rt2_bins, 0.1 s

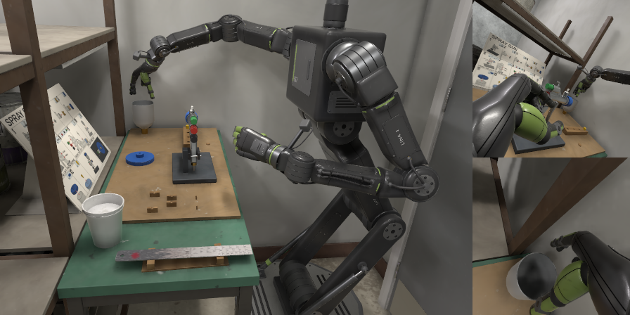R 607 -467 185, -1 0 -100, 71 -70 -1, 96, tips 15 -12 123, 24 106 124, 6 107 126, -10 40 66, -21 39 60. L 277 61 197, 7 -98 -16, -92 0 -39, 14, tips 16 -26 124, 15 -67 125, 7 -44 73, -10 -40 66, -22 -39 60. Base. Camera 477 998 534, -17 -90 -40, -98 17 4

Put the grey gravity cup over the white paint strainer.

0 129 128 121 128 128 128 0 128 128 128 128 128 128 128 128 128 128 128 128 128 128 128 128 128 128 128 128 128 217 128 128 128 128 128 128 128 128 128 128 128 128 128 128 128 128 128 128
